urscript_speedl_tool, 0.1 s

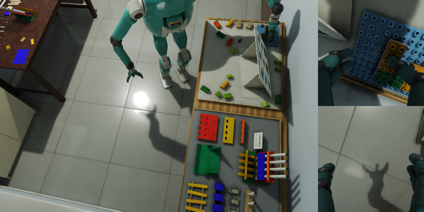R -436 1966 1176, 0 100 0, 95 0 32, 126, tips 0 -75 146, 12 74 147, -12 74 147. L 660 1471 1176, 2 99 -17, -7 17 98, 60, tips 0 37 145, 12 -40 147, -12 -40 146. Base. Camera 2304, -9 91 41, 99 10 0

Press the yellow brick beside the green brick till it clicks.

speedl(in_tool([0.000, 0.000, 0.000, 0.00, 0.00, 0.00]), a=5) # right
rq_move(0) # right
set_thumb([0.000, 0.000, 0.000]) # right
set_index([0.000, 0.000, 0.000]) # right
set_middle([0.000, 0.000, 0.000]) # right
speedl(in_tool([0.002, -0.033, -0.099, 0.00, 0.00, 0.00]), a=5) # left
rq_move(104) # left
set_thumb([0.000, 0.013, 0.003]) # left
set_index([0.000, 0.000, 0.000]) # left
set_middle([0.000, 0.000, 0.000]) # left
set_base([0.000, 0.000, 0.00])
